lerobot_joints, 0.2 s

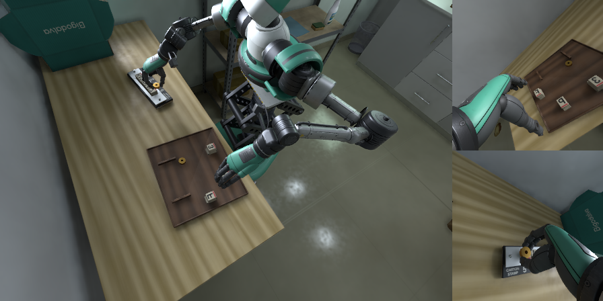R joints 67 34 -52 122 32 -109 70, 509 -96 113, 0 1 -100, 97 -22 0, 20, tips 15 29 124, 24 64 125, 6 64 125, -10 43 56, -22 42 51. L joints 108 118 -79 133 89 -67 17, 383 416 175, 0 -1 -100, -100 1 0, 96, tips 15 12 123, 21 -106 124, 4 -106 125, -13 -107 122, -28 -104 102. Torso joints 169. Base. Camera 573 638 786, -27 -42 -86, -91 40 9
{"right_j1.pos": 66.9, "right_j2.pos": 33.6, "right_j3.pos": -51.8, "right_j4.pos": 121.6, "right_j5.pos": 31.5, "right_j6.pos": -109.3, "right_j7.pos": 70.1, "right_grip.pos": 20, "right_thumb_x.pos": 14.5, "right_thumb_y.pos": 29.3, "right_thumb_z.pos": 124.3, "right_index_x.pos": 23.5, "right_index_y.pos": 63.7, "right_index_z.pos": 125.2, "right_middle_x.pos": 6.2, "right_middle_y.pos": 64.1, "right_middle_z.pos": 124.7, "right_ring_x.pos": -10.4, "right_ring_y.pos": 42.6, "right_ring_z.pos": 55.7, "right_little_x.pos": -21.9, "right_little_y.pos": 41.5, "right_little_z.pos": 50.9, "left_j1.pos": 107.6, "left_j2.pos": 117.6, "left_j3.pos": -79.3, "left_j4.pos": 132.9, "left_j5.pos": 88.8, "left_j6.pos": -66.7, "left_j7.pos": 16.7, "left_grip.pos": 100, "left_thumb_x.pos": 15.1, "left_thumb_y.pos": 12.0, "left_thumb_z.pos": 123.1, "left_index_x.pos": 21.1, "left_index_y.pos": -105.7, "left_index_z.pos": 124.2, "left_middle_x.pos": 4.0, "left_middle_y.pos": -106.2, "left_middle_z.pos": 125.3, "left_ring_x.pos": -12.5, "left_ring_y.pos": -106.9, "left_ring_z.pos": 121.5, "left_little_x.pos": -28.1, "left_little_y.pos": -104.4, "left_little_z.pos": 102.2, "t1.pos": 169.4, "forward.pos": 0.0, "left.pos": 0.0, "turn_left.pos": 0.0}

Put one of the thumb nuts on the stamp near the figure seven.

{"right_j1.pos": 67.0, "right_j2.pos": 33.5, "right_j3.pos": -51.9, "right_j4.pos": 121.6, "right_j5.pos": 31.5, "right_j6.pos": -109.3, "right_j7.pos": 70.1, "right_grip.pos": 5, "right_thumb_x.pos": 15.9, "right_thumb_y.pos": 45.3, "right_thumb_z.pos": 119.4, "right_index_x.pos": 22.1, "right_index_y.pos": 55.0, "right_index_z.pos": 122.5, "right_middle_x.pos": 6.1, "right_middle_y.pos": 57.2, "right_middle_z.pos": 121.9, "right_ring_x.pos": -10.6, "right_ring_y.pos": 42.9, "right_ring_z.pos": 55.4, "right_little_x.pos": -21.1, "right_little_y.pos": 40.6, "right_little_z.pos": 51.7, "left_j1.pos": 107.6, "left_j2.pos": 117.6, "left_j3.pos": -79.4, "left_j4.pos": 132.8, "left_j5.pos": 88.8, "left_j6.pos": -66.6, "left_j7.pos": 16.6, "left_grip.pos": 100, "left_thumb_x.pos": 15.1, "left_thumb_y.pos": 12.0, "left_thumb_z.pos": 123.1, "left_index_x.pos": 21.1, "left_index_y.pos": -105.7, "left_index_z.pos": 124.2, "left_middle_x.pos": 4.0, "left_middle_y.pos": -106.2, "left_middle_z.pos": 125.3, "left_ring_x.pos": -12.5, "left_ring_y.pos": -106.9, "left_ring_z.pos": 121.5, "left_little_x.pos": -28.1, "left_little_y.pos": -104.4, "left_little_z.pos": 102.2, "t1.pos": 169.4, "forward.pos": 0.0, "left.pos": -0.6, "turn_left.pos": 0.0}
